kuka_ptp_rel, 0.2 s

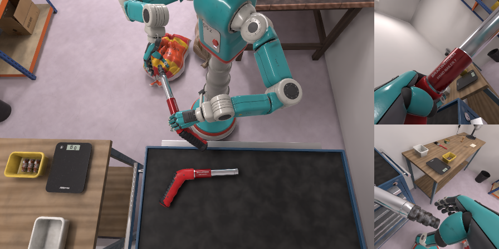R joints 87 29 -61 119 -112 101 -50, 334 1 1098, 0 62 -79, 78 -49 -38, 52, tips 10 0 82, 13 62 83, 3 62 83, -9 63 80, -18 63 70. L joints 50 66 -39 109 76 -31 10, 422 167 1078, 44 -40 -81, -75 33 -57, 0, tips 10 -25 79, 13 -36 80, 3 -34 79, -8 -34 77, -18 -45 72. Torso joints 405. Camera 516 388 1685, -18 -28 -94, -73 68 -6

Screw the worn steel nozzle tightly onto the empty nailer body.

R: PTP_REL {A1 11.07, A2 -3.58, A3 -13.02, A4 0.46, A5 -3.05, A6 0.23, A7 0.19}
R: GRIP(46.3)
R: SET_thumb({thumb_x 0.9, thumb_y 7.3, thumb_z 1.0})
R: SET_index({index_x 0.0, index_y -2.1, index_z 1.0})
R: SET_middle({middle_x 0.0, middle_y -2.1, middle_z 0.0})
R: SET_ring({ring_x 0.0, ring_y -1.4, ring_z -0.1})
L: PTP_REL {A1 0.18, A2 0.00, A3 0.06, A4 0.06, A5 0.01, A6 -0.20, A7 0.11}
L: GRIP(0.0)
SET_torso({t1 -1.0})
